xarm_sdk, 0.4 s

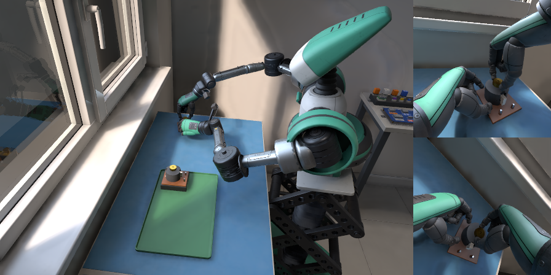R 620 -214 60, 3 0 -100, 92 39 2, 11, tips 15 28 124, 15 66 126, 6 43 74, -10 40 65, -21 39 59. L 604 -181 25, 41 -60 -69, -91 -33 -25, 24, tips 17 -20 124, 15 -74 126, 6 -44 74, -10 -40 66, -21 -39 60. Base. Camera 195 963 835, 21 -79 -58, -96 -29 4
right.set_servo_cartesian([620.1, -214.3, 59.7, 178.6, 0.6, 113.2])
right.set_gripper_position(100)
right.move_thumb(15.2, 28.0, 124.2)
right.move_index(15.2, 65.5, 125.8)
right.move_middle(6.5, 43.2, 74.0)
right.move_ring(-9.7, 40.5, 65.0)
right.move_little(-21.0, 38.9, 59.4)
left.set_servo_cartesian([604.0, -181.0, 25.4, -160.0, -43.2, -84.2])
left.set_gripper_position(213)
left.move_thumb(16.7, -19.8, 124.4)
left.move_index(15.3, -74.1, 125.5)
left.move_middle(6.5, -43.6, 74.0)
left.move_ring(-9.9, -40.2, 66.2)
left.move_little(-21.0, -38.8, 59.6)
base.move(0.0, 0.0, 0.0)

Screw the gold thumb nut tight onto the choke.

right.set_servo_cartesian([622.0, -215.8, 57.5, 177.1, 0.1, 113.1])
right.set_gripper_position(0)
right.move_thumb(19.3, 67.1, 105.2)
right.move_index(22.3, 27.3, 105.1)
right.move_middle(6.5, 43.6, 70.8)
right.move_ring(-9.7, 40.4, 62.8)
right.move_little(-21.1, 38.9, 56.7)
left.set_servo_cartesian([604.1, -181.0, 14.0, -159.7, -42.2, -84.2])
left.set_gripper_position(343)
left.move_thumb(1.8, -4.8, 122.4)
left.move_middle(6.5, -43.9, 73.7)
left.move_ring(-10.0, -40.2, 65.3)
left.move_little(-20.7, -38.7, 59.6)
